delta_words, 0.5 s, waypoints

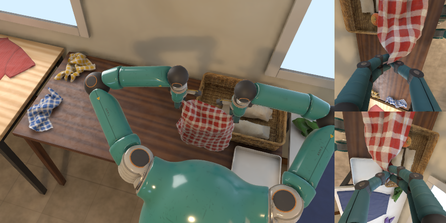R 285 945 667, 8 96 28, 6 -29 96, 0, tips 0 -8 146, 12 4 146, -12 5 147. L 66 941 726, 8 95 28, -26 30 -92, 0, tips 0 6 146, 12 -6 147, -12 -5 147. Base. Camera 2050, 1 81 58, 100 -2 0

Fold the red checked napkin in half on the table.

R right 2 up 7 tipaway 1 cw 1t500507497i500496498m500492497 L right 1 up 7 away 1 tipaway 1 cw 1t500491496i500507497m500506497
